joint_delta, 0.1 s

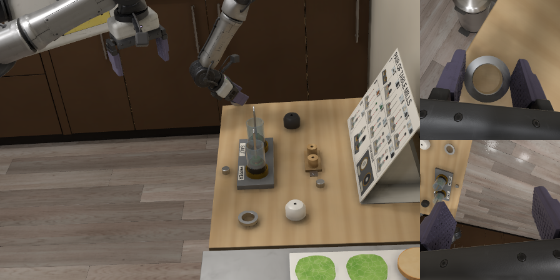R joints 94 8 -73 82 -88 108 -105, 524 34 1462, 0 0 -100, 0 -100 0, 94. L joints -18 65 -83 98 -16 -79 4, -49 532 906, 9 70 -71, 99 -13 -1, 55. Torso joints 636. Base. Camera 1762 -337 2127, -76 31 -57, 44 89 -11

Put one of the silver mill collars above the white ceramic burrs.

R500500500500500500500500 L515551500601485452452490 B500500500
